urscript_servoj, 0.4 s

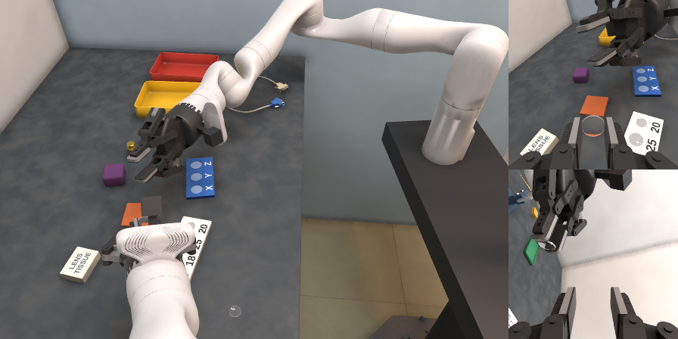R joints -37 93 -80 85 -47 21 39, 737 -85 190, 46 88 11, 13 -19 97, 33. L joints -14 59 -35 74 -55 41 125, 727 31 157, 27 -87 -40, -96 -21 -19, 21. Camera 580 444 687, -4 -71 -71, -100 6 -1
servoj([-0.6424, 1.6261, -1.3921, 1.4854, -0.8275, 0.3740, 0.6728]) # right
rq_move(156) # right
servoj([-0.2466, 1.0231, -0.6029, 1.2991, -0.9581, 0.7239, 2.1800]) # left
rq_move(193) # left

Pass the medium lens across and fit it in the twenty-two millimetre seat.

servoj([-0.6439, 1.4881, -1.2360, 1.4538, -0.8976, 0.5214, 0.3212]) # right
servoj([-0.0364, 0.8972, -0.3135, 1.2207, -0.7370, 0.7775, 1.7764]) # left
rq_move(207) # left
